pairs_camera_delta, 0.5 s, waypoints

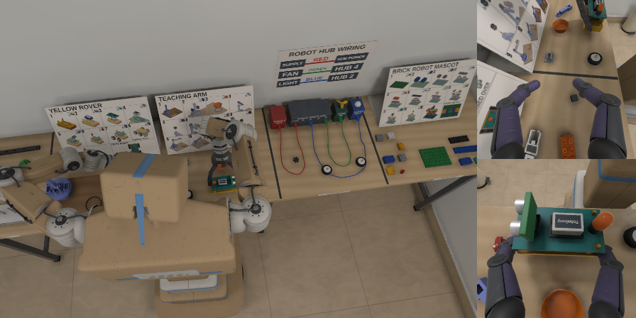R -59 98 1485, 10 89 45, -99 13 -4, 126, tips 0 -73 146, 0 70 147. L -395 26 1433, 72 9 69, 27 88 -40, 54, tips 0 35 146, 0 -35 147. Base. Camera 1437, 1 -42 -91

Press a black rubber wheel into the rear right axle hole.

R: position x=+111 y=-47 z=-42 rotation rx=+17.7 ry=+21.9 rz=+3.1 grip=-15 thumb thumb_x=+0 thumb_y=+48 thumb_z=+4 index index_x=+0 index_y=-69 index_z=-6 | L: position x=+0 y=+0 z=+0 rotation rx=+0.0 ry=-0.1 rz=+0.0 grip=-1 index index_x=+0 index_y=+0 index_z=+0 | base forward=+0 left=+0 turn_left=+0.0
